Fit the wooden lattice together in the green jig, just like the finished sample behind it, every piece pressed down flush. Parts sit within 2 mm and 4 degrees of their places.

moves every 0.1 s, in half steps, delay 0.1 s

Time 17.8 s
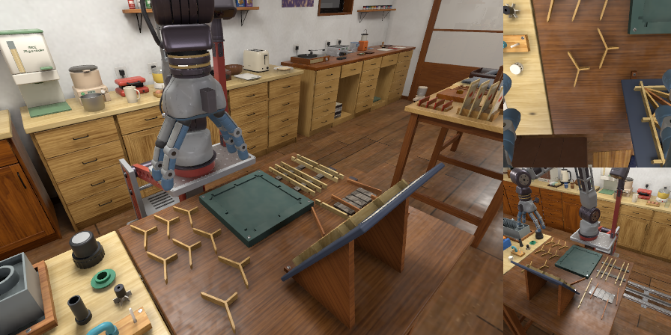C530 R477556353500600499578500562126t518426647i518574647m482574647r482426647e451468440

hold
B500500503
B500499509
B500497519
B500495530
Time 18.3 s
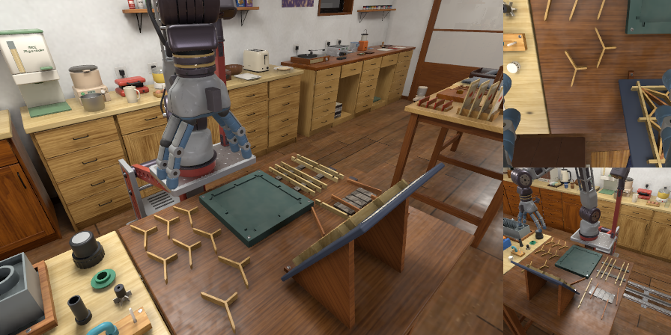C530 R480556355500600499577500564126t518426647i518574647m482574647r482426647e451468441

B500493540
B500492548
B499491556
B498490563
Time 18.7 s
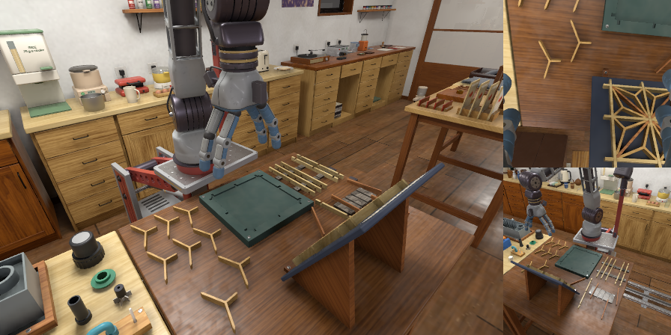C530 R497556364500600499569500573126t518426647i518574647m482574647r482426647e458468445

B498488569
B498487575
B497486579
B495486582
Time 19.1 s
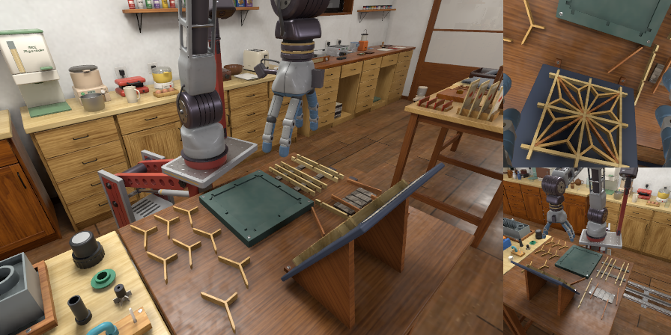C530 R523556385500600500552500585126t518426647i518574647m482574647r482426647e468468456

B494486584
B494486585
B493487584
B492488581
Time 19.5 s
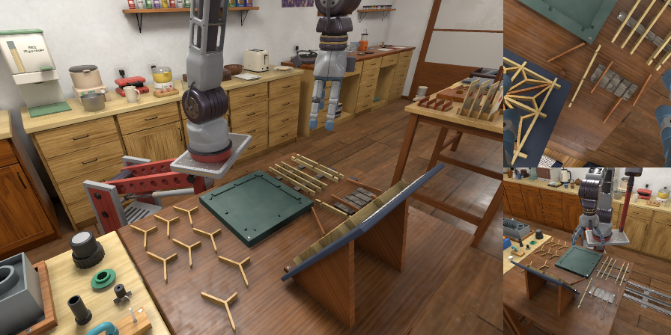C530 R546556417500600500530500595126t518426647i518574647m482574647r482426647e475468473

B492489578
B492490574
B492491569
B492492563
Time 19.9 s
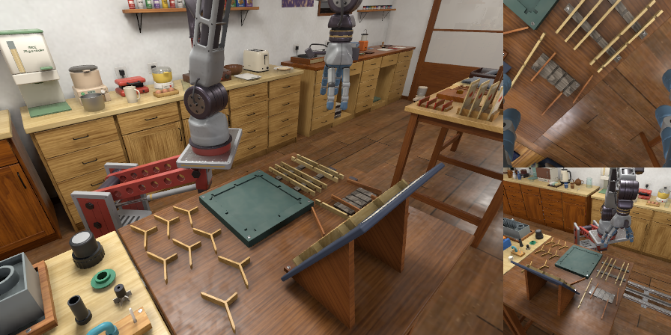C530 R559556452500600500508500600126t518426647i518574647m482574647r482426647e478468491

B493494556
B494495547
B495496538
B496498528
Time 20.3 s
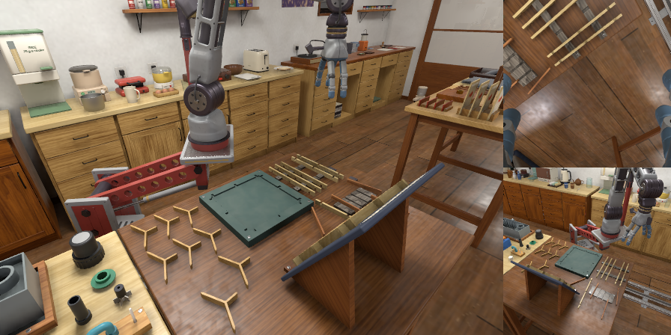C530 R563556478501600500493500600126t518426647i518574647m482574647r482426647e477468504

B498499519
B500499509
hold
hold
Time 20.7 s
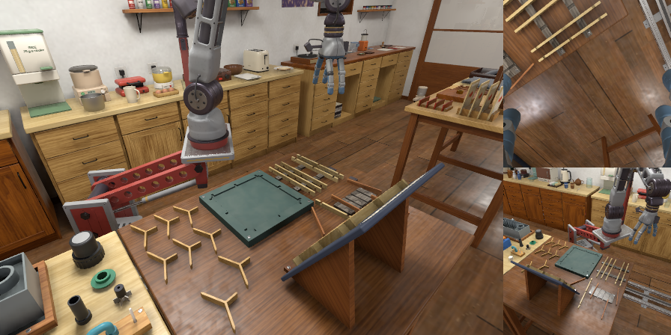C530 R564556486501600500488500599126t518426647i518574647m482574647r482426647e476468509

hold
hold
R499512498500506500500t500503500i500498500m500498500r500502500
R498528494500514500500t500506500i500494500m500494500r500506500
R497552490500524500500t500509500i500491500m500491500r500509500
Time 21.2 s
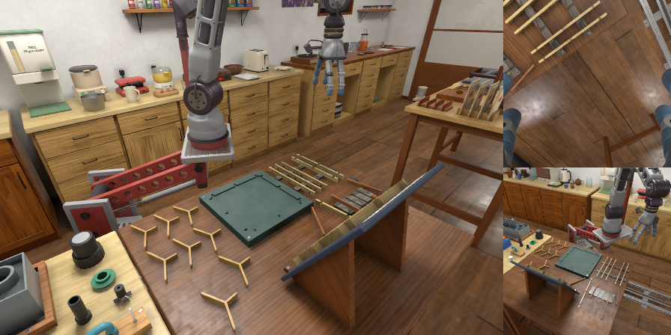C530 R563558486501600500491500600126t518428647i518572647m482572647r482428647e476468509

R495570489500532500500t500510500i500490500m500490500r500510500
R494580487500536500500t500509500i500490500m500490500r500510500
R494580485500538500500t500507500i500490500m500490500r500510500
R494580485500538500500t500505500i500489500m500489500r500511500
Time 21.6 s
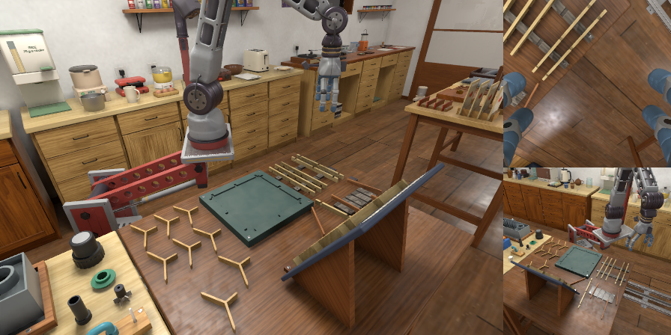C530 R563572483500600500514500599103t518440647i518559647m482559647r482441647e480470507

R494580487500538500500t500505500i500489500m500489500r500511500
R494580487500536500500t500506500i500489500m500489500r500511500
R494580485498536501500t500507500i500489500m500489500r500511500
R494580485498538501500t500508500i500489500m500489500r500511500
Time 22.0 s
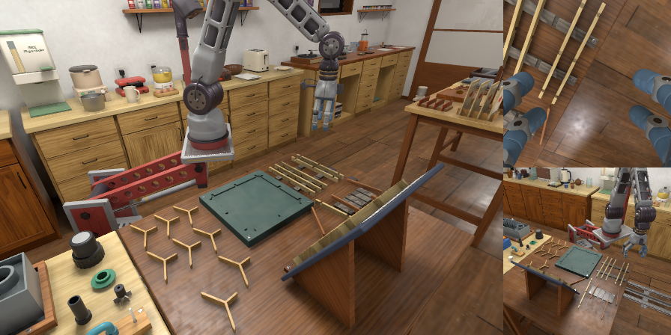C530 R562589480500600500540500592083t518448647i518546647m482546647r482454647e487472504

R494580487500538500500t500508500i500489500m500489500r500511500
R496578486499538498500t500509500i500489500m500489500r500511500
R494578485499536498500t500509500i500488500m500488500r500512500
R494572487500534500500t500509500i500488500m500488500r500512500
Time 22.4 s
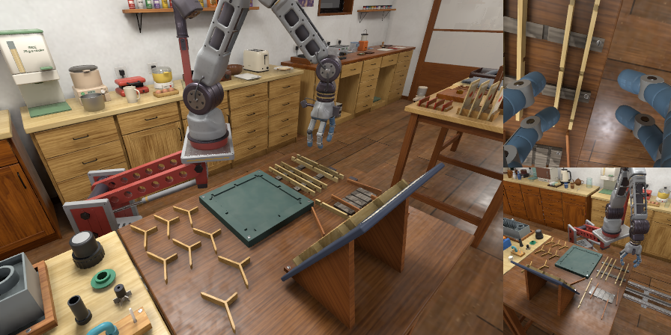C530 R561606477500600500564500577059t518458647i518533647m482533647r482467647e496477500

R495562489500528500500t500509500i500494500m500494500r500506500
R498542492500520500500t500510500i500496500m500496500r500504500
R499524496500512500500t500511500
R499512498500506500500t500503499i500493498m500493498r500507498
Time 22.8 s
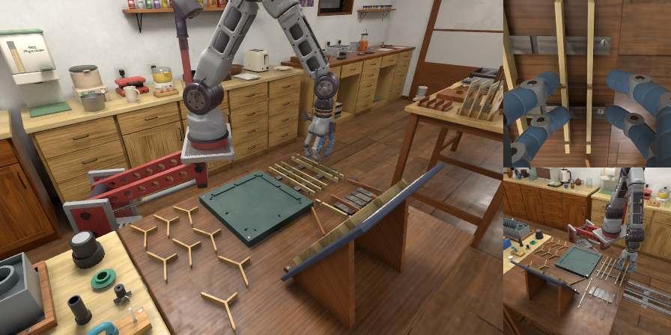C530 R560617475500600500577500564038t518470647i518524647m482524647r482476647e504482496

Rt500510497i500483495m500483495r500517495
Rt500503500i500501500m500501500r500499500
R500500500t500506499i500497499m500497499r500504499
Rt500498501i500509502m500509502r500491502
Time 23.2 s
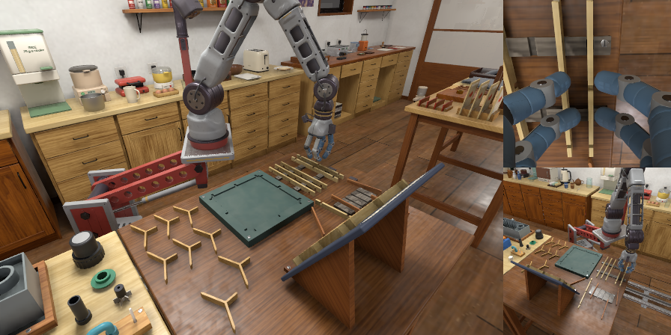C530 R560618475500600500578500563022t518478646i518517645m482517645r482483645e505482495

hold
Rt500498501
hold
R502502499t500501500i500499500m500499500r500501500
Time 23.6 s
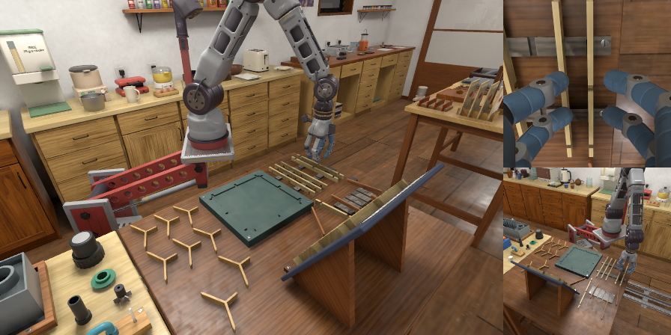C530 R560618475500600500578500563030t518477646i518523646m482523646r482477646e505482495

R506516498t500505500i500496500m500496500r500504500
R510532497
R508538498t500505500i500496500m500496500r500504500
R504532499t500505500i500496500m500496500r500504500
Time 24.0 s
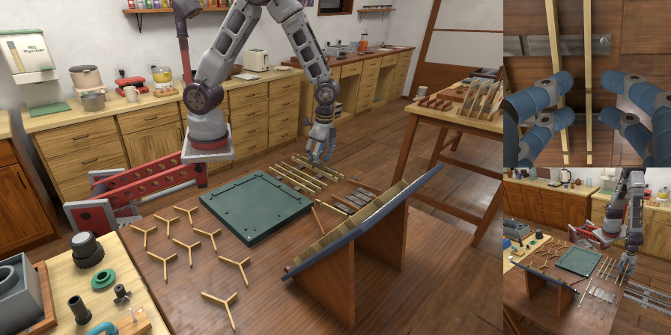C530 R561623475500600500578500563022t518482647i518519646m482519646r482481646e508484494

R502522499t500505500i500496500m500496500r500504500
R500514500t500505500i500496500m500496500r500504500
Rt500505500i500496500m500496500r500504500
R500504500t500505500i500496500m500496500r500504500
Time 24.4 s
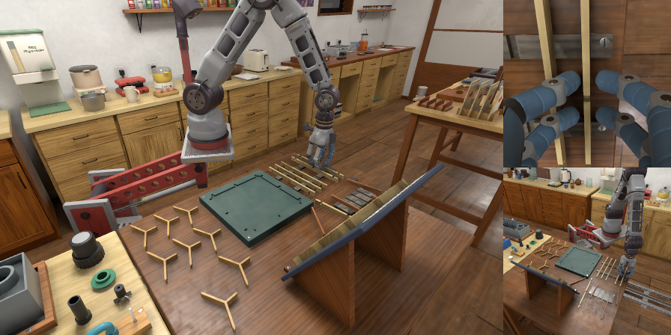C530 R561627475500600500578500563011t518488647i518515646m482515646r482485646e511487493

Rt500505500i500496500m500496500r500504500
Rt500505500i500496500m500496500r500504500
Rt500499500i500495500m500496500r500504500
Rt500499499i500501500m500501500r500504500
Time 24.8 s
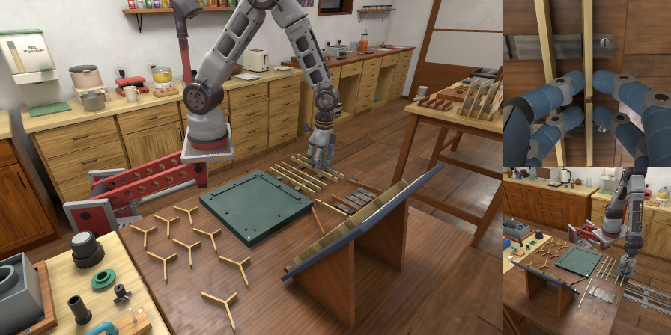C530 R562627475500600500578500563004t518492647i518512647m482511647r482490646e512487493

R500496500t500500499i500501500m500501500r500505500
R500482500t500507497i500493497m500493497r500506497
R498462499500502500500t500512495i500484493m500484493r500513493
R483438492500512500500t500515494i500478490m500479490r500518490
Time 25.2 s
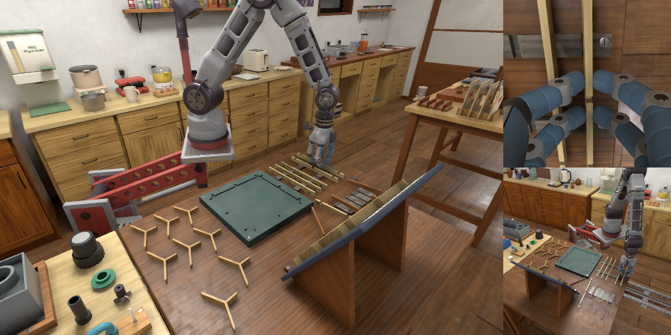C530 R561625475500600500578500563002t518493646i518511647m482511646r482492646e511486493

R462428481501524502500t500514494
R428450466503542503500
R402482452503558503500i500480490
R390498445503566503500
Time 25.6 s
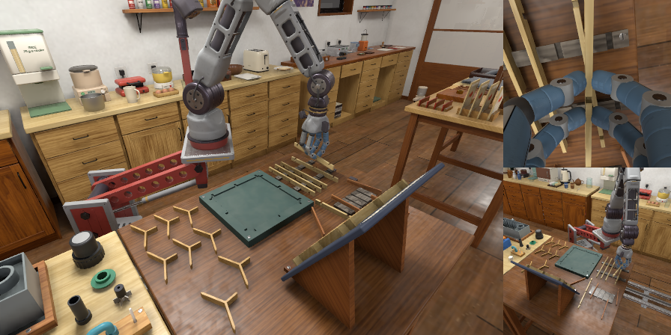C530 R551614469499600502590500544000t518494646i518510646m482509646r482493646e499479494

R388498446502566506500
R388500446502566508500
R388500446502568508500
R388500446502568508500
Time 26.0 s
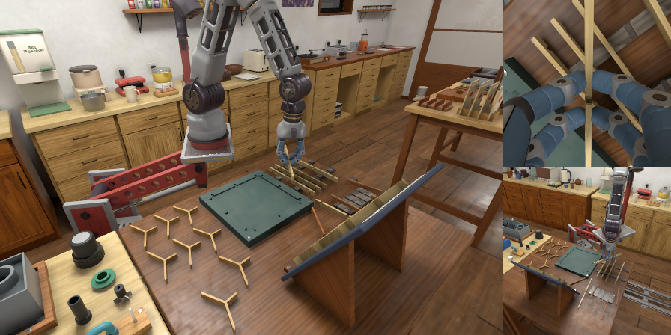C530 R527613458497600505600503497000t518494646i518510646m482509646r482493646e487475489

R388500446500568508500
R387500444501566510500
R390502445501566510500
R399516451501560510500
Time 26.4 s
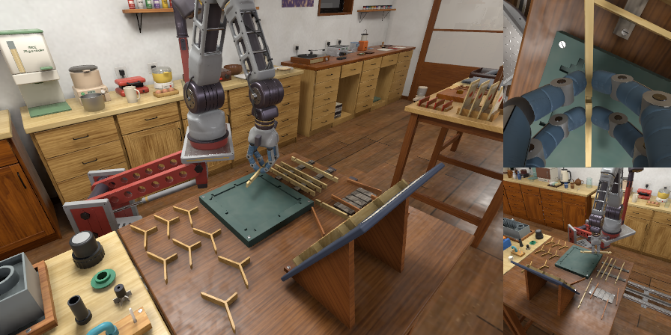C530 R503613446495600508586508450000t518494646i518510646m482509646r482493646e476473484

R414530457498552509500
R440536469498536507500
R464530481499520504500
R483520490499510504500
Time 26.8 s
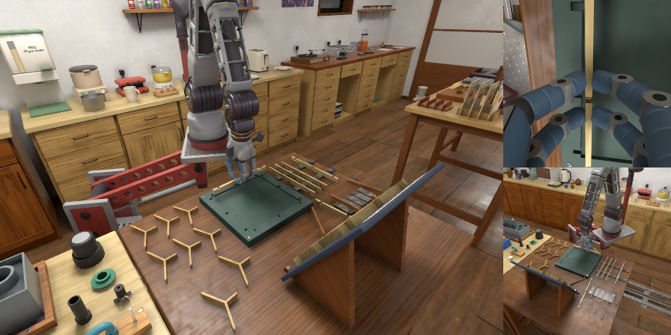C530 R487619439494599510565512425000t518494646i518510646m482509646r482493646e471475476

R493510496
hold
Rt500514493m500482492
hold
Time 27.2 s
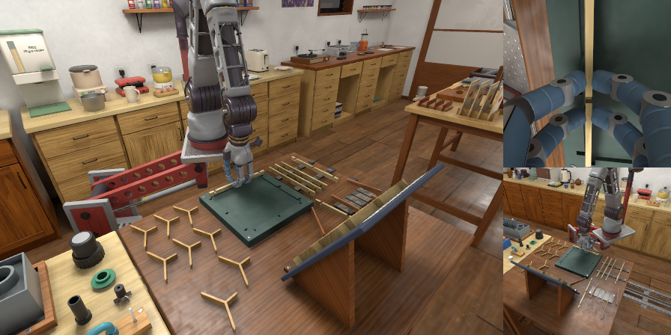C530 R486621438493599510562512423000t518494646i518510646m482509646r482493646e471476473

hold
R499502498499498496500
R499506498495496491500
R498506499493496491500
R498506499
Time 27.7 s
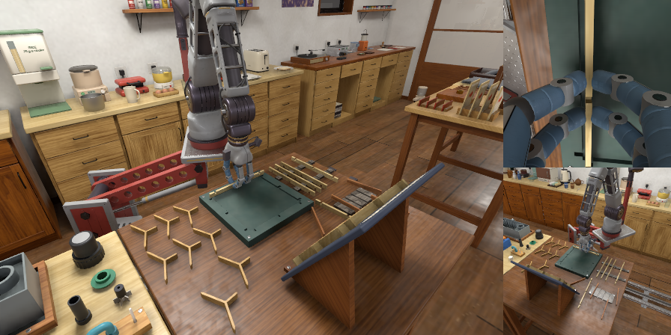C530 R486622438496600509564509424000t518494646i518510646m482509646r482493646e470476473

R499504498
R501504498
R501502498500498500500r500516492
R499502496
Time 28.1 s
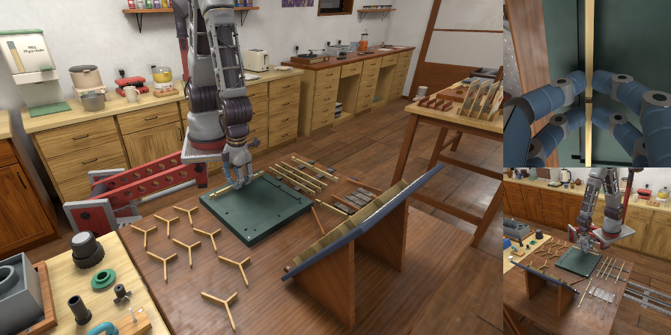C530 R486623437497600507565507424000t518494646i518510646m482509646r482493646e470476472

R497502497499500502500
R499502496499502502500
R502502499493502496500
R499502504484502486500
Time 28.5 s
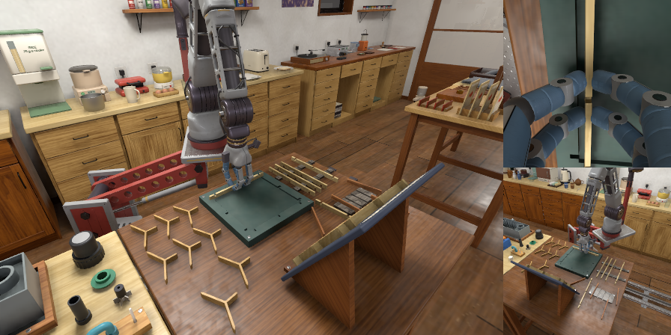C530 R486623437496600507565507424000t519494646i518510646m482509646r482492646e470477472

R498502507481500484500
hold
hold
R500502500
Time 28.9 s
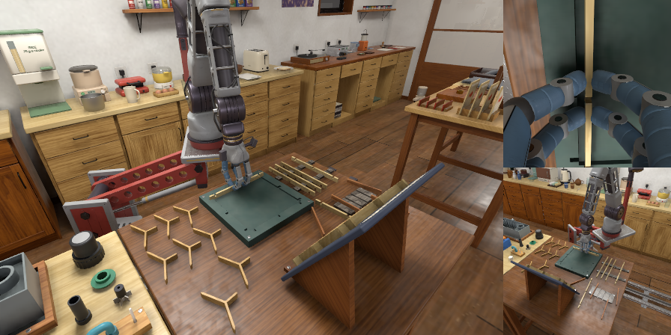C530 R485623437504600497565495424000t518494646i518510646m482509646r482492646e468475475

hold
hold
hold
R500502500t500508496i500489495m500491496r500508496
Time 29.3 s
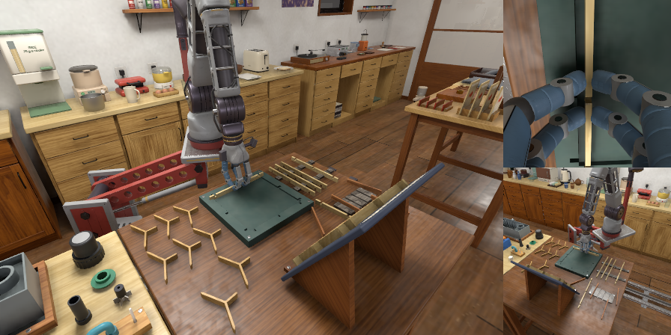C530 R485624437504600497565495424000t518494646i518510646m482509646r482492646e468475475

Rt500500499i500499500m500499500r500501500
R500502500t500499500i500501500m500501500r500499500
hold
Rt500499500i500500499m500500499r500499500
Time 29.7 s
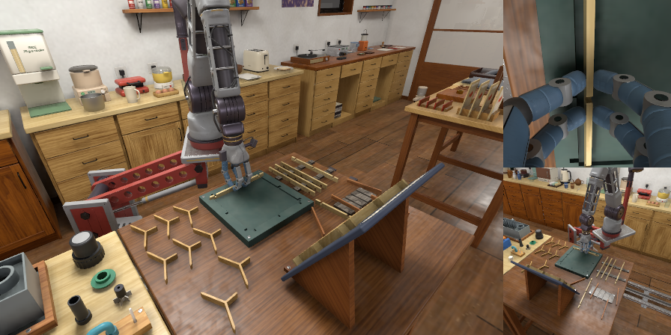C530 R485624437504600497565495424003t519493646i518512647m482511647r482492646e468475475

Rt500498500i500500499m500500499r500498500
R500498500t500493500i500504499m500504499r500494500
R500492500t500487501i500508500m500509500r500489501
R498482501t500486501m500508500r500490501
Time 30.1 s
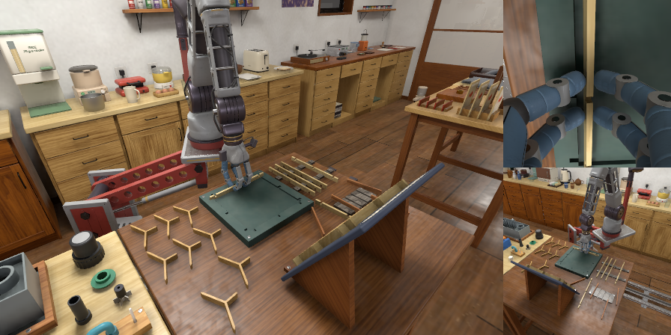C530 R485623437504600497565495424009t519489646i518514646m482513646r482488646e468475475

R502472501t500494501i500503501m500503501r500495501
R517466508500490500500t500501500i500499500r500499500
R536464517500476500500r500501500
R566476530498458501500
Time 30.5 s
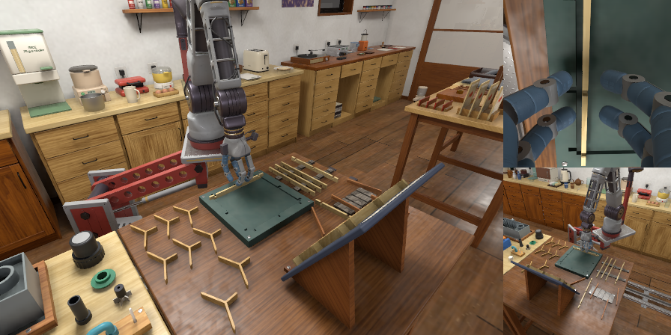C530 R488618439504600497568495427022t519481647i518519647m482519647r482481647e466473480

R590492540499444502500
R604500546499434502500
R604500548501432502500
R604500548500432500500
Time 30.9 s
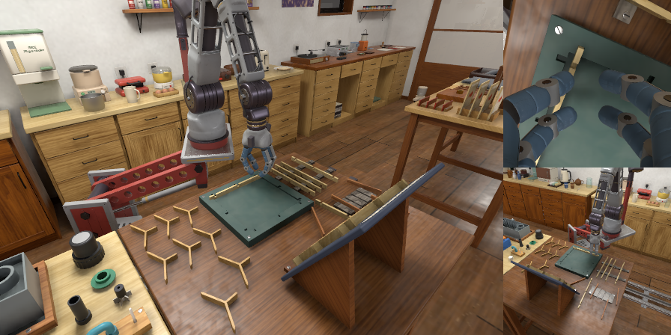C530 R506615447503600497592496460020t519482646i518518647m482518647r482482647e473472486

R606502548500434500500
R606502548501434502500
R606502548501432502500
R604502548502432501500
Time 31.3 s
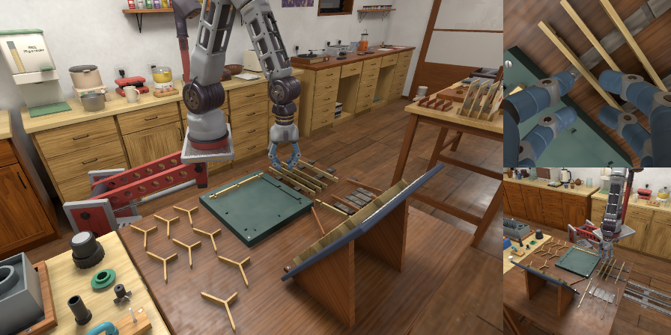C530 R528615457502600498600498507020t519482646i518518647m482518647r482482647e484474489

R604504546502434501500
R597516542501440502500
R580528536501450502500
R557534526502464501500
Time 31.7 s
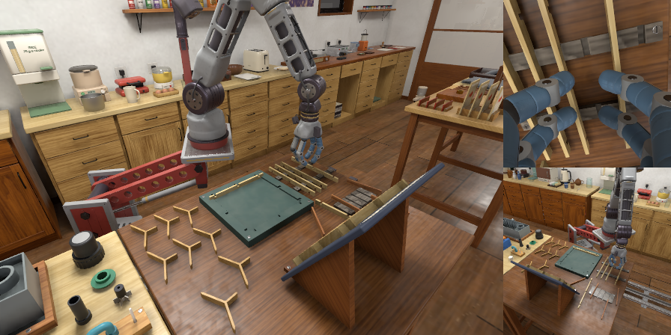C530 R549617467500600499586500551020t519482646i518518647m482518647r482482647e497478492

R535528515502478499500
R517516508500488500500
R505506503500496500500
hold
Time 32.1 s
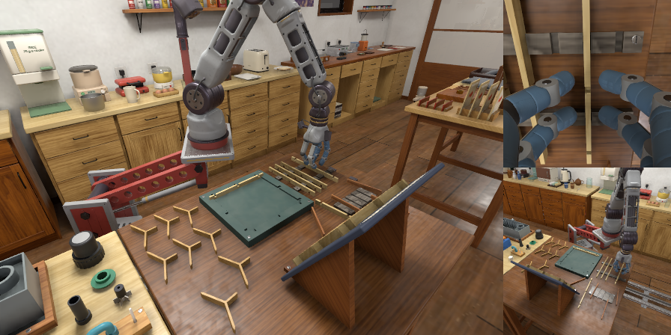C530 R555622470499600500578501563020t519482646i518518647m482518647r482482647e505483492

hold
hold
R500514500t500503500i500497500m500496500r500503500
R500528500t500505500i500495500m500494500r500505500
R500526500i500495500r500505500
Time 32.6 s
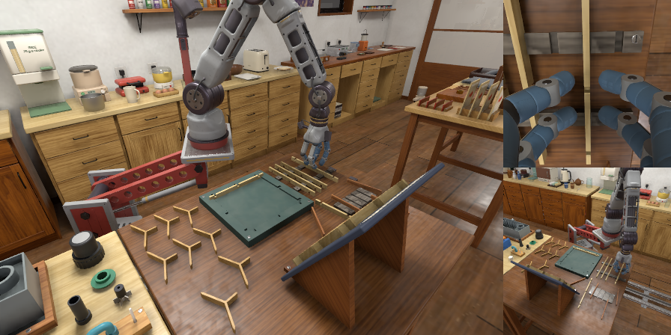C530 R555623470500600500578500563019t519483646i518518647m482517647r482483647e506484491

R498514501t500504500i500495500m500494500r500505500
R498506501t500504500i500495500m500494500r500505500
R500504500t500504500i500495500m500494500r500505500
Rt500504500i500495500m500494500r500505500
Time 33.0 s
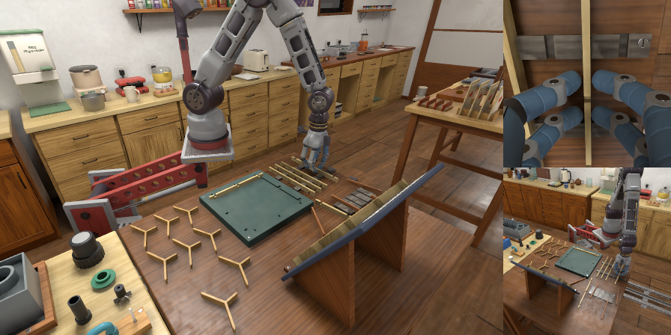C530 R555627470500600500578500563007t519489646i518512647m482510647r482489647e508486490

Rt500500501i500498500m500499499r500501500
Rt500504498i500493497m500491496r500508497
Rt500510495i500485492m500484491r500515492
R500498500t500514493i500480490m500479489r500521489
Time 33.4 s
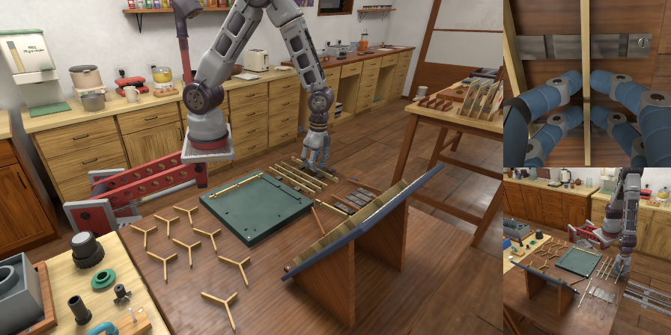C530 R555627470500600500578500563003t519490647i518509647m482509647r482490647e509486490

R500482500i500482491
R498462499500502500500t500512494
R486438485500514500500
R467428470502528501500
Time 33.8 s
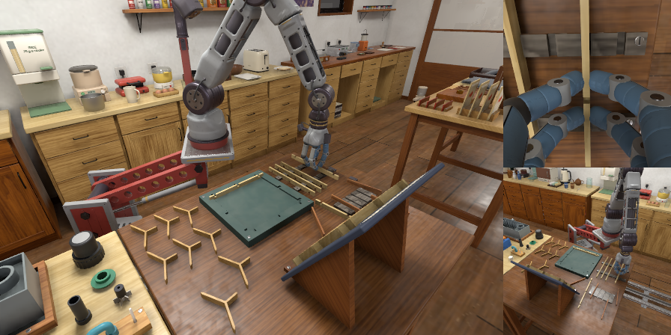C530 R555623470500600500578500563001t519491646i518508646m482508646r482491646e506484491

R439448444503550503500
R417482423504568505500
R403500412504578505500
R401500411504580505500
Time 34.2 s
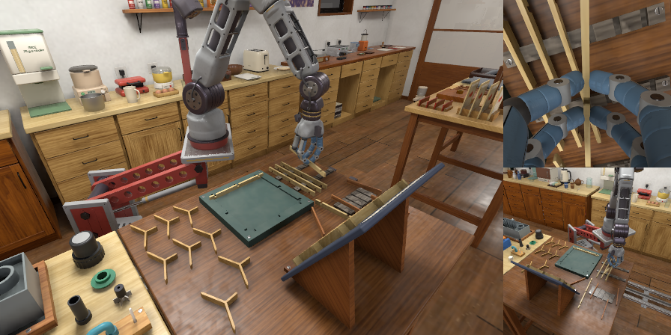C530 R544613459498600502594501534001t519491646i518508646m482508646r482491646e494478489

R401500413502580508500
R403500411503580510500
R403500411501580510500
R405502412501578510500
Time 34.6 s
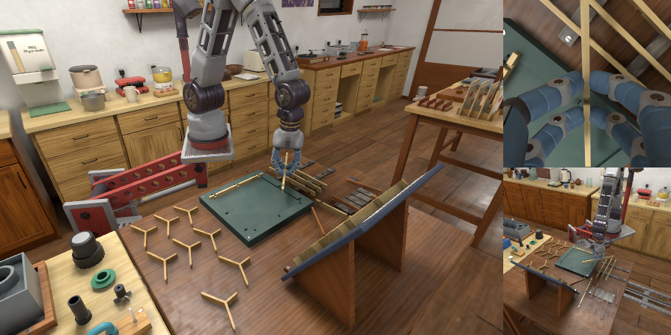C530 R523613441497600507597505476001t519492646i518508646m482508646r482491646e485478479

R412516422501572510500
R425532431499562511500
R447538452498542509500
R469534471499524504500
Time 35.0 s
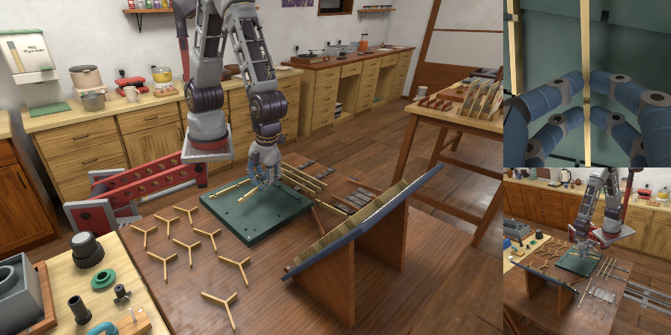C530 R504617424495599510572511431001t519492646i518508646m482508646r482491646e478481468

R486522485499512502500
R494510493
hold
R500500500500500500500
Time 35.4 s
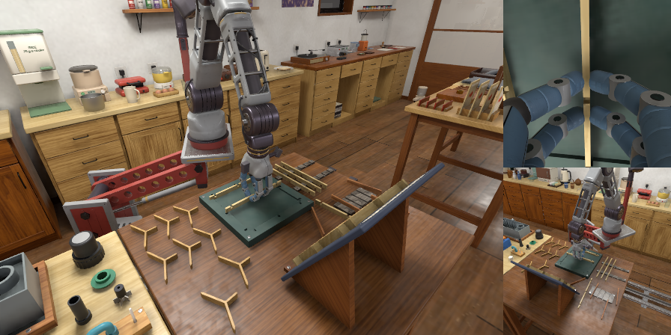C530 R500621420494599511562512423001t519492646i518508646m482508646r482491646e478484463

hold
hold
R502502499
R502506501
R502508499
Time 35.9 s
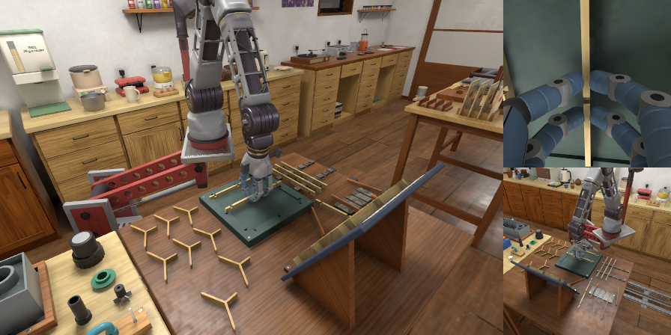C530 R500622420494599511562512423001t519492646i518508646m482508646r482491646e478484463

R502504499500498500500
R501502498
R497502497
R497504497499500502500
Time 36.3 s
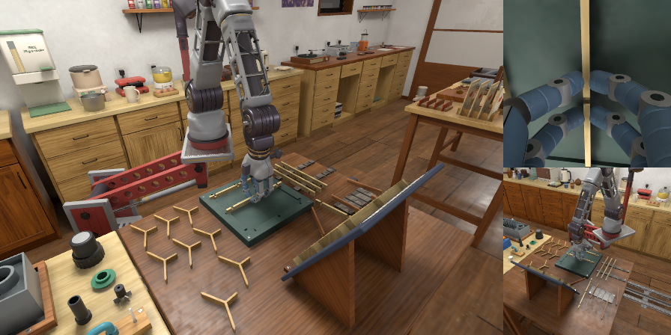C530 R500623420494599511563512423001t519492646i518508646m482508646r482491646e479484462

R499502498499502502500
R500504500493502496500
R497506505484500488500
R498504507482500486500
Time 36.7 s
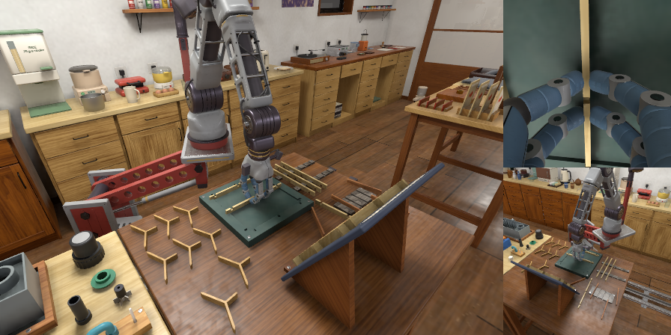C530 R500623419494599509562510423001t519491646i518508646m482508646r482491646e479484462

R499502504
R500500500497500497500
R500500500
hold
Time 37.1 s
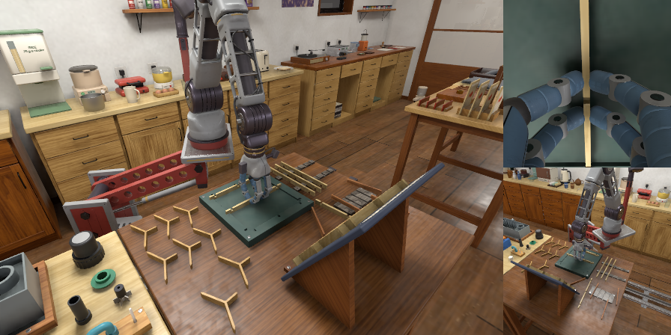C530 R500624420500600500563500422001t519491646i518508646m482508646r482491646e477482465

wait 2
R500502500t500506497i500491496m500490496r500510496
R500504500t500501500i500499500m500499500r500501500
Rt500499500i500501500m500501500r500499500
hold
R500502500t500499500i500501500m500501500r500500499
R500500500r500499500
